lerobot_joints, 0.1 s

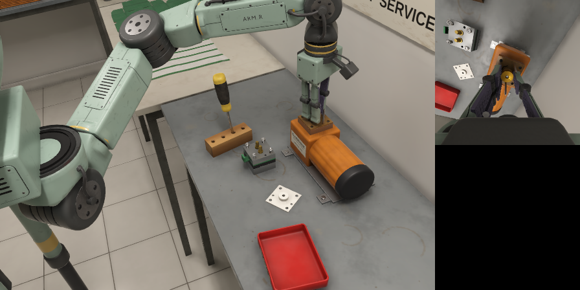R joints -51 112 85 82 -111 -98 -144, 779 70 135, 0 0 -100, 93 36 0, 23. Torso joints 617. Base. Camera 375 -552 665, 19 74 -64, 93 -34 -11
{"j1.pos": -50.9, "j2.pos": 111.6, "j3.pos": 85.0, "j4.pos": 82.0, "j5.pos": -110.7, "j6.pos": -97.6, "j7.pos": -144.3, "grip.pos": 19, "t1.pos": 617.0, "forward.pos": 0.0, "left.pos": 0.0, "turn_left.pos": 0.0}

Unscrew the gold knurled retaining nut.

{"j1.pos": -51.2, "j2.pos": 112.0, "j3.pos": 85.4, "j4.pos": 82.3, "j5.pos": -111.1, "j6.pos": -97.2, "j7.pos": -153.7, "grip.pos": 32, "t1.pos": 617.1, "forward.pos": 0.1, "left.pos": 0.0, "turn_left.pos": 0.0}
